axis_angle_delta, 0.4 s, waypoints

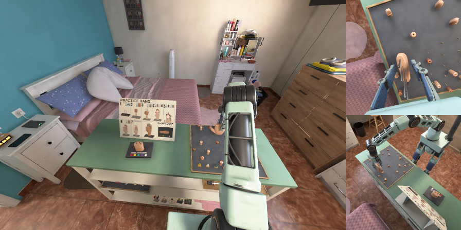R 653 -167 914, 0 0 -100, -100 1 0, 52. Base. Camera 5 142 1543, 76 6 -65, 8 -100 0

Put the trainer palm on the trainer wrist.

position: 0.0 0.0 -0.2; gripper: 0.7
base: 0.0 0.0 0.0
